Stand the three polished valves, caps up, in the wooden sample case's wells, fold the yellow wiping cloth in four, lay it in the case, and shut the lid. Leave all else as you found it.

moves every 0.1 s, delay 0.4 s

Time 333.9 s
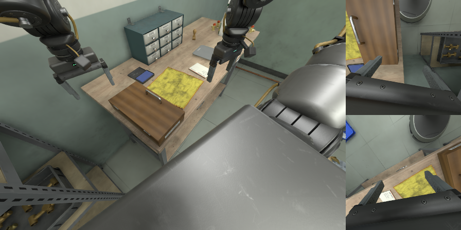C556 R550587359500600500419500441110e604499333 L432580329500600500419500441110e426487264

hold
R500497500 L500497500
R500490500e500491500 L500490500e500491500
R500481500e500482500 L500481500e500482500
R500474499e500475499 L500474499e500475499
R500473499e500474498 L500473499e501475499
R500474499e500476499 L500474499e501476499
R500480500e500479502 L500480500e499478501
R500490500e500487503 Le498486502
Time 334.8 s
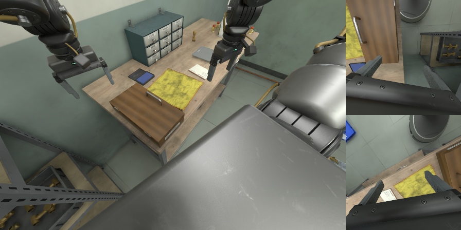C556 R550586359500600500419500441110e604499332 L432579329500600500419500441110e426487263

hold
hold
L499499500
hold
hold
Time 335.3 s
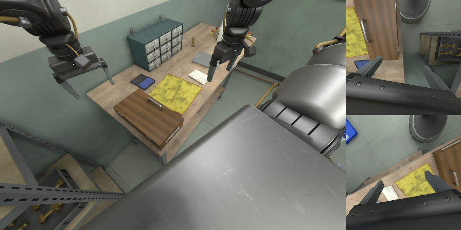C556 R550587359500600500419500441110e604499333 L432581329500600500419500441110e426487264

B500500499
B500500494
B500500486
B500500478
L502499500 B500500470
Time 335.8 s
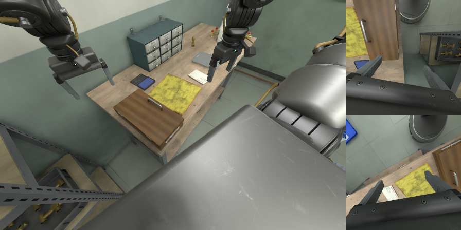C556 R550587359500600500419500441110e604499333 L432580329500600500419500441110e426487264

R502500499 B500500463
L502500500 B500500456
L501500500 B500500449
B500500443
B500500437
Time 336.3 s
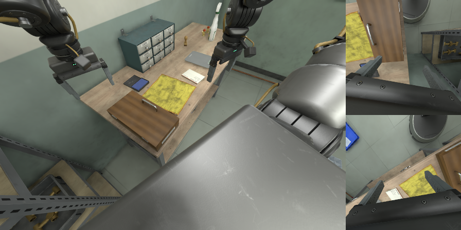C556 R550587359500600500419500441110e604499333 L432580329500600500419500441110e426487264

B500500432
R501500499 B500500427
L501499500 B500500423
B500500419
R501499500 B500500415
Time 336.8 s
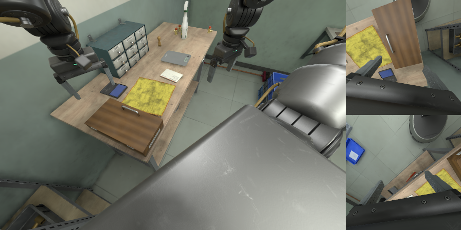C556 R550587359500600500419500441110e604499333 L432580329500600500419500441110e426487264

B500500414
B500500411
B500500411
B500500411
B500500412
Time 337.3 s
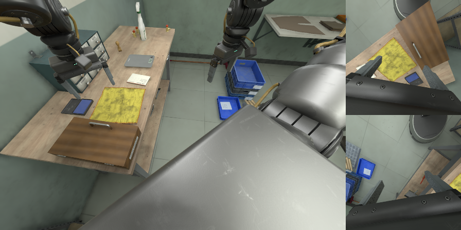C556 R551587359500600500419500441110e604499332 L432580329500600500419500441110e426487264

L500500499 B500500412
B500500415
B500500417
B500500421
B500500425
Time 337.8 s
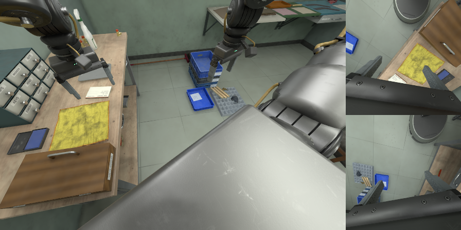C556 R551587359500600500419500441110e604499333 L432580329500600500419500441110e426487264

B500500429
B500500434
B500500440
B500500445
B500500452
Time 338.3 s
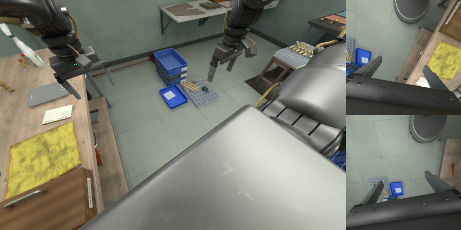C556 R551587359500600500419500441110e604499333 L432580329500600500419500441110e426487264

R498500499 L498500499 B500500459
B500500467
R498499500 B500500474
B500500482
B500500490
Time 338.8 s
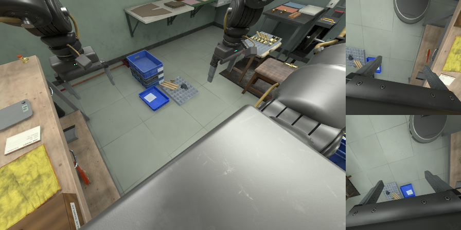C556 R551587359500600500419500441110e604499333 L432580329500600500419500441110e426487264

R499500500 L499500499 B501500496
B506500499
B512500500
B520500501
R498501502 B527500501
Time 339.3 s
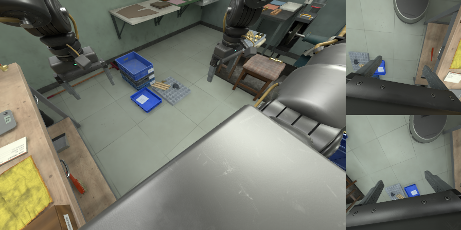C556 R550587359500600500419500441110e604499333 L432580329500600500419500441110e426487264

B535500501
B541500500
B547500500
B553500500
B559500500
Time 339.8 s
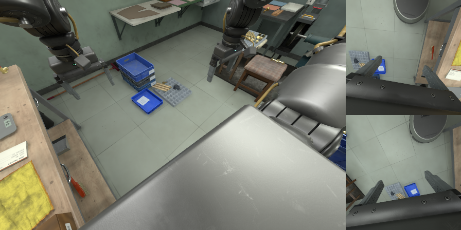C556 R550586359500600500419500441110e603499333 L432580329500600500419500441110e426487264

B563500500
B566500500
B570500501
B572500501
B575500500
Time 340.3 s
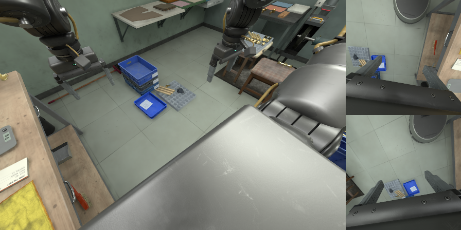C556 R550586359500600500419500441110e604499333 L432580329500600500419500441110e426487264

B576500500
B577500500
B577500500
B576500500
B575500501
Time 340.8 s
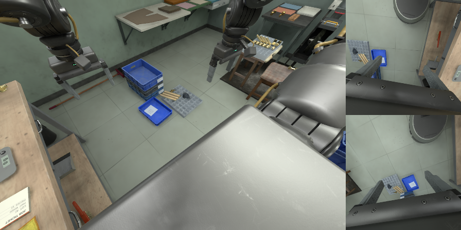C556 R550586359500600500419500441110e604499333 L432580329500600500419500441110e426487264

B573500501
B570500500
B566500500
B561500500
B557500500
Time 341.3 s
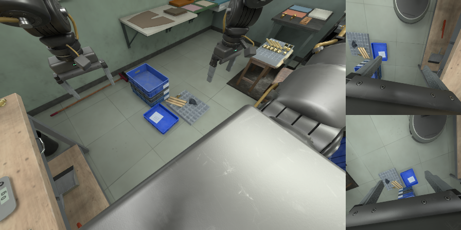C556 R550587359500600500419500441110e604499333 L432580329500600500419500441110e426487263

B552500500
B547500500
B540500500
B533500500
B526500500
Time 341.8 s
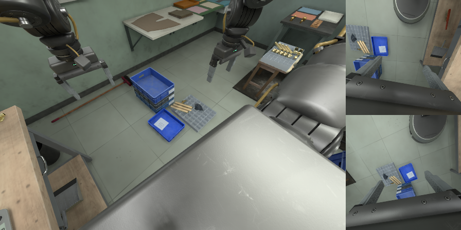C556 R550587359500600500419500441110e604499333 L432580329500600500419500441110e426487263

B519500500
B512500500
hold
B500500503
B499500508
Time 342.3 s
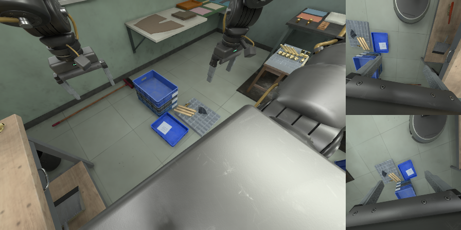C556 R550587359500600500419500441110e604499332 L432580329500600500419500441110e426487263

B500500514
B500500519
B500500524
R498500501 L498500500 B500500529
B500500534
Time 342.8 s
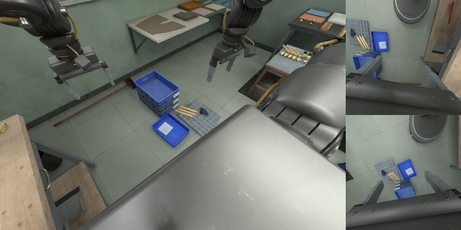C556 R550586359500600500419500441110e603499333 L432580329500600500419500441110e425487264

B500500539
R499500499 L499500499 B500500544
B500500549
R498500500 B500500554
B500500558
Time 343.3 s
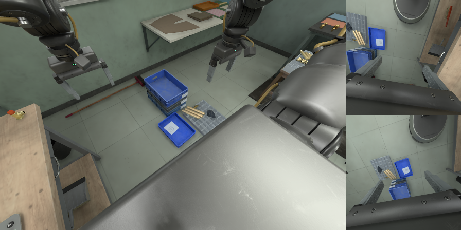C556 R550587359500600500419500441110e603499333 L432580329500600500419500441110e426487264

B500500562
B500500565
B500500569
L499500499 B500500573
B500500576
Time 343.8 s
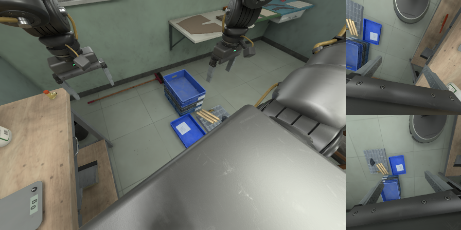C556 R550587359500600500419500441110e603499333 L431580329500600500419500441110e426487263

B500500579
B500500581
B500500584
B500500587
R499499500 B500500588
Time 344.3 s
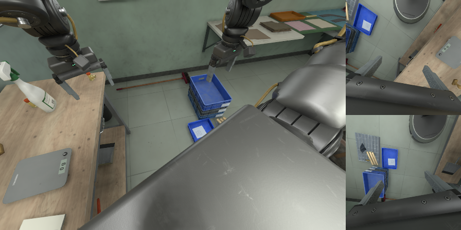C556 R550587359500600500419500441110e603499333 L431580329500600500419500441110e426487263

B500500589
B500500591
B500500592
B500500592
R500500499 B500500592
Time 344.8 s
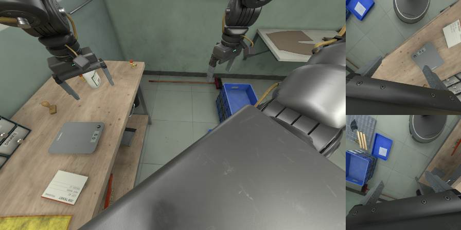C556 R550587359500600500419500441110e603499333 L431580329500600500419500441110e426487263

B500500591
B500500593
B500500592
B500500591
B500500588
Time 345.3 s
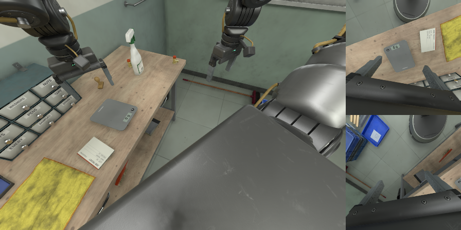C556 R549587359500600500419500441110e603499333 L431580329500600500419500441110e426487263

B500500587
B500500584
B500500583
B500500580
B500500578
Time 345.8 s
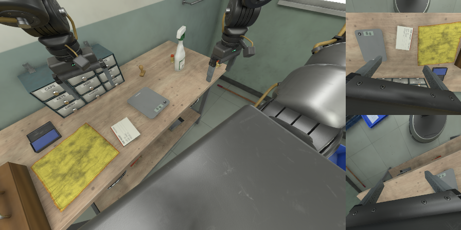C556 R550587359500600500419500441110e603499333 L431580329500600500419500441110e426487263

B500500575
B500500571
B500500566
R501500499 B500500563
B500500560
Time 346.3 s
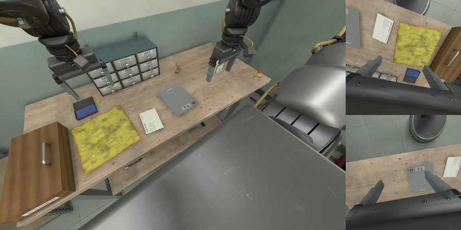C556 R550587359500600500419500441110e603499333 L431580329500600500419500441110e426487263

B500500556
B500500550
B500500545
B500500541
L501500500 B500500536
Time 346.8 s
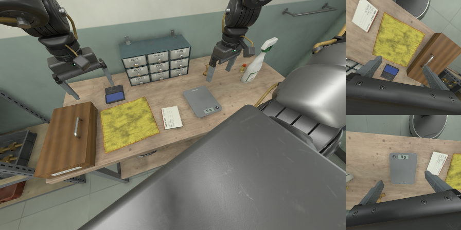C556 R550587359500600500419500441110e603499333 L431580329500600500419500441110e426487263

R501500500 L501500500 B500500531
B500500527
R501499500 L501499500 B500500522
R501499499 B500500516
L501499500 B500500510
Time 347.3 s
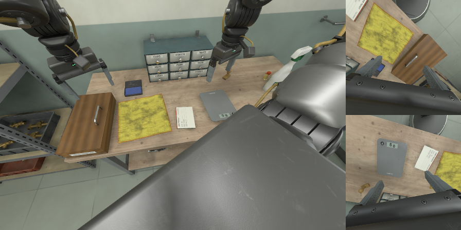C556 R550587359500600500419500441110e603499333 L431580329500600500419500441110e426487264

L501500500
hold
R501500500
hold
hold
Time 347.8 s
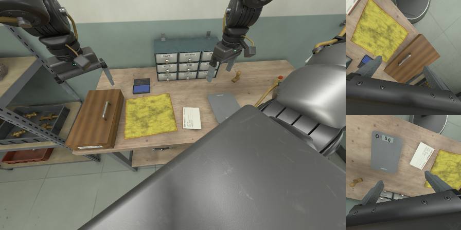C556 R550586359500600500419500441110e604499333 L432580329500600500419500441110e426487264

hold
R506502497500495502460 L500502500502495501460
R512506494499488505460e523513489 L499505501504488501460
R521511489498480509460e538524481 L499509501507480502460
R526514486498474512500e543529474 L500511501509474503460
R527516484499469514460e545533470 L499514501511469503460e483506500
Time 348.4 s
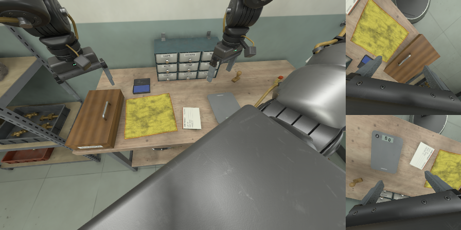C556 R550586359500600500419500441110e605500333 L432580329500600500420500441110e426487264

R524517484500467515469e538531470 L498515501512466503463e483508502
R516517486501466515500e530525474 L496515501513465503500e487508504
R510517488503466515500 L496515501513465502500e495507504
R503516491504466516500 L497515501514466501500
R498515493506467517500 L497515501515466500500
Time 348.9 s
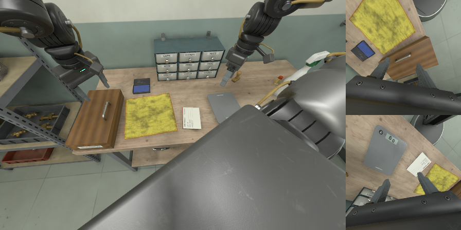C556 R560592354483598494450486415070e624513321 L431585330493599512448507415057e419489263

R493513495507467517500 L498514501516467500500
R490512497509467516500 L497515501517467499500
R486510500510467516500 L497515501518467497500
R484509503511468516500 L497515501519468496500e501515513
R481507505512468516500 L497514501520469495500e498519514
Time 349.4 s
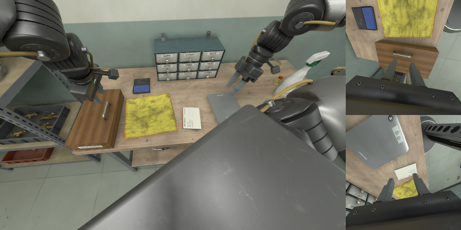C556 R563600349462591484507486401050e631521314 L430592330479594527502528404034e418493266

R480506506513468516500 L497515501521470494500e499521515
R479504508514468516500 L497514501522470493500e497527516
R479503510515469515500 L497514501522471492500e502526517
R478501512515469515500 L497514501523472492500
R478499513516469514500 L496515502523473492500
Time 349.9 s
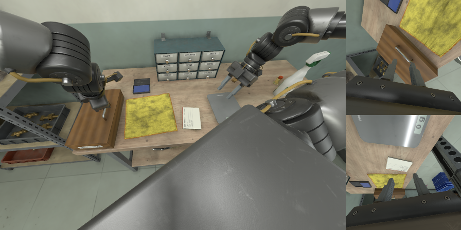C556 R556605350450583475558511419050e631528320 L428599331466585541549553431034e418501272

R478498515517469514500 L496518503522475492500
R479496516517470513500 L495519505519479493500
R483496514514476510500 L493517505512487496500
R487496511511482507500e482537521 L493513505505494499500
R489496509509485506500e484519516 L494510504501498500500
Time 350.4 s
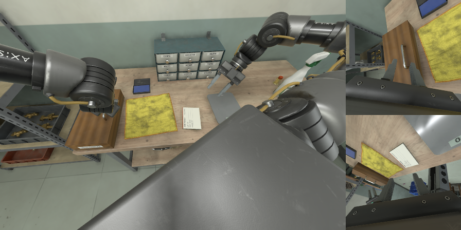C556 R546606355445577467582544464050e626542332 L427607331455572552578561484034e422512280

R490495508509486505500e486506514 L496509503
R490494509509487505500e488495512 L496507503e498504501
R491495510509487505500e489490511 Le500504501
R492494511509487505500e490489511
R492493511509487504500e489489511
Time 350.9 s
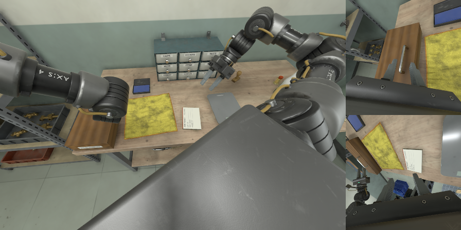C556 R539604361446575463580560504050e617557342 L424614334449567554582558505034e424520284

R491493511509486504500e487486512 L500500499501499499500
R489490515512483506500e484484512
R488486520515479507500e480480515 L500499500500500500500
R487482525519476507500e477472515 L500500500
R487477529521474507500e474466515
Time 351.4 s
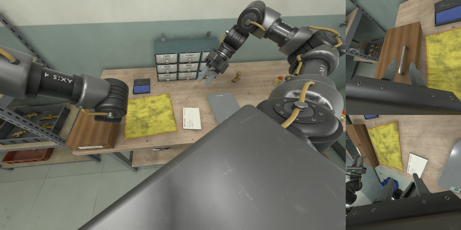C556 R535601366448577463571563530050e612552347 L424615335449567554582558505034e424521284

R487471532523473506500e472460513
R489466534525472506500e471457510
R492460535526472505500e471451505
R495455536527473504500e473448499
R496453536527475503500e474447494
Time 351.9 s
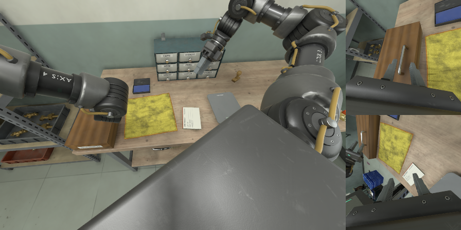C556 R529593377452581466545556570050e600538354 L424615334449567554582558505034e424520284

R497454535526476502500e476450490
R498459530522480502500e479460491
R499468523517485501500
R500481514510491501500
R500491507
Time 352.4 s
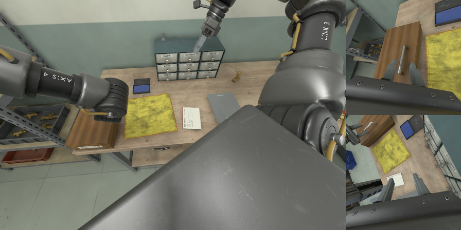C556 R526573394458589483503521598050e588514353 L424615335449567554582558505034e424520284

R500498502501499500500
hold
hold
hold
hold
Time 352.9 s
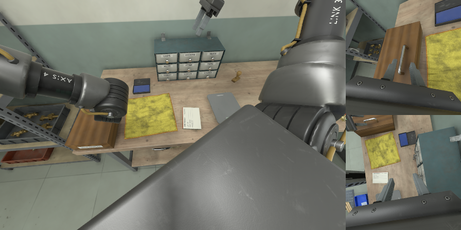C556 R525561403458591493485500599050e583506351 L424615335449567554582558505034e424520284

hold
hold
R499500499
R499500499
hold
hold
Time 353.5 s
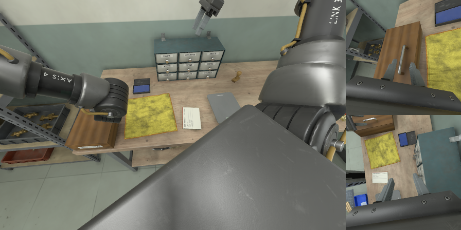C556 R525562403458591493485500599050e583506351 L424615335449567554582558505034e424520284

L494504504500500500496
L488508508
L483513512e479517500
R499500500 L482515513501501499500e476523500
L485515512e479523500
L489512510
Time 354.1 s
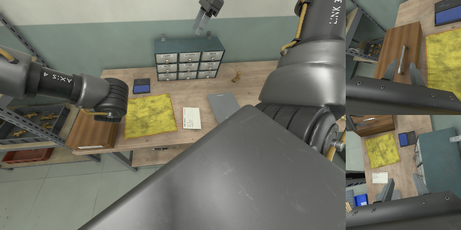C556 R525562402458591493485500599050e583507351 L422616335449567554582558505030e422522284

L495507506
hold
L500500500
L500500499500500500470
hold
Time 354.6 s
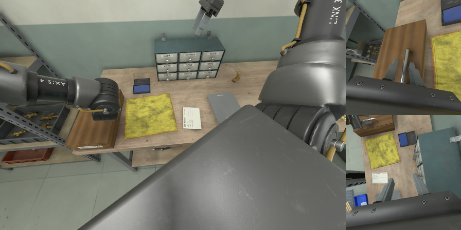C556 R525562402459591493485500599050e583506351 L416622341450567555582557505030e415530284

hold
hold
L500499500
hold
hold
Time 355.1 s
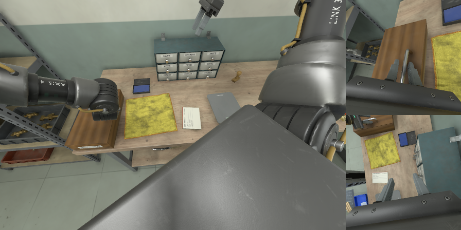C556 R525562403458591493485500599050e583506351 L416623341450567555582557505010e414530284

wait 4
L500499499
hold
hold
L499495499500500497500
L498489499500500492500
L495479499500500484500
L491472499500500478500
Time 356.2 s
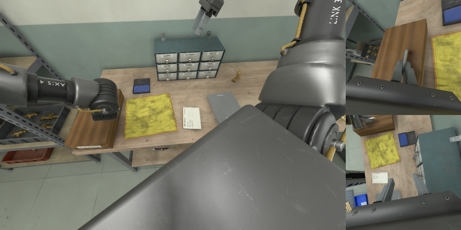C556 R525562402458591493485500599050e583506351 L415623341450567555582557505008e414530284

L484465498501500471500
L478461498502500467500
L472460498502500464500
L467464498502500464500e439508435
L463469499503500464500e449517440
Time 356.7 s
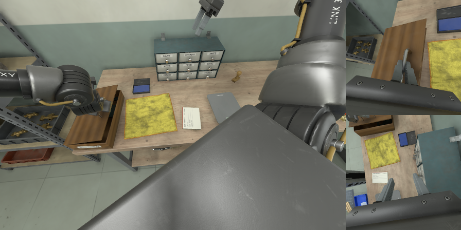C556 R525562402458591493485500599050e583506351 L412613341471578556595532506008e394522271

L460473499503499463500
L457478499503499463500
L455483498503499464500
L454490498503499466500
L455495498503499467500
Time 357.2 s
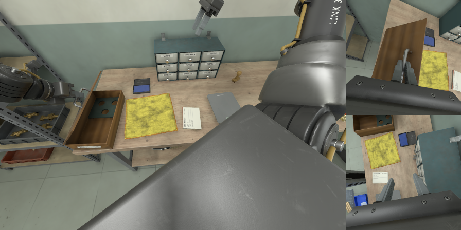C556 R525562403458591493485500599050e583506351 L397597340521579558596471505008e366527241

L460501498503500470500
L465503498502500473500
L472505499502499478500
L478506499502499482500
L484505499502499486500
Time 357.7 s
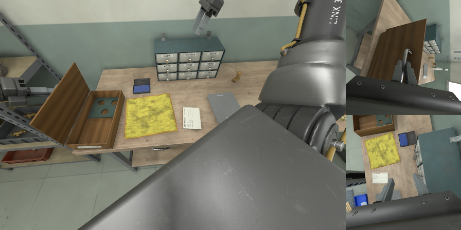C556 R525562403459591493485500599050e583506351 L376593339560553560564423504008e359545234

L488504499502499489500
L492503500502499492500
L494503500501499494500
L496502500501499496500
L497501500501500498500
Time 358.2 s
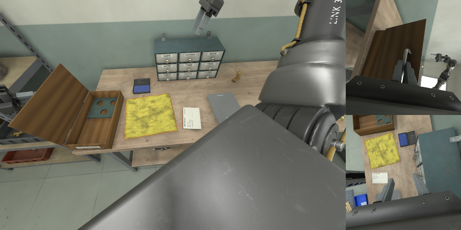C556 R525562402459591493485500599050e583506351 L365596338572533561539408503008e361557240

hold
hold
hold
hold
L500501500501499500521
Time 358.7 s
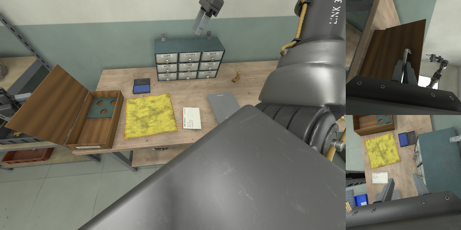C556 R525562403458591493485500599050e583506351 L363597338574528561533406502008e363560243

R500499500501500500500 L499500499
L495499495
L489496490
R500500499 L482493485
L478491482
L479492483
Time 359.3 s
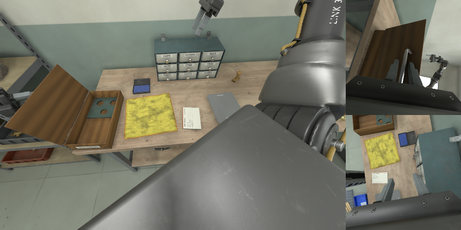C556 R525561403459591494485500599050e583507351 L363597338574527562533406502029e363561242

L484494487
L492497493
L497499497
hold
hold
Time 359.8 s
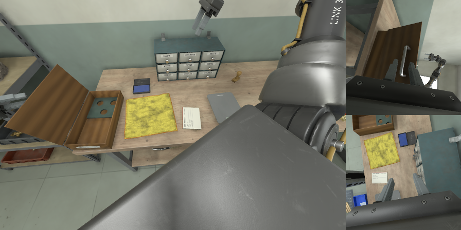C556 R525561402458591494485499599050e583507351 L354594330573527562533406502029e361559239

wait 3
B499500504
B497500510
B494500519
B491500526
R498498498 L499499497 B488500534
